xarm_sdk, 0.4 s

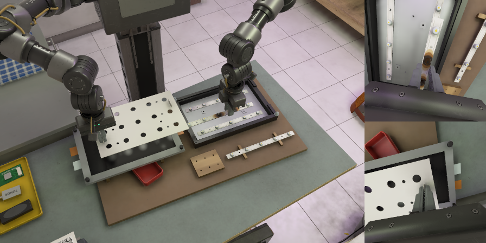R 517 -316 148, 0 0 -100, -2 -100 0, 1. L 554 145 108, -1 0 -100, 100 -2 -1, 17. Base. Camera 1171 -296 1053, -55 22 -81, 39 92 -1
right.set_servo_cartesian([516.9, -316.2, 147.7, 179.8, -0.2, -1.0])
right.set_gripper_position(11)
left.set_servo_cartesian([553.9, 144.9, 107.8, -179.4, 0.1, 88.9])
left.set_gripper_position(130)
base.move(0.0, 0.0, 0.0)

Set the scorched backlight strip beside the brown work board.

right.set_servo_cartesian([516.5, -316.0, 148.0, 180.0, -0.1, -1.0])
right.set_gripper_position(0)
left.set_servo_cartesian([623.9, 75.7, 105.7, -179.9, 0.2, 88.9])
left.set_gripper_position(0)
base.move(0.2, 0.0, 0.0)
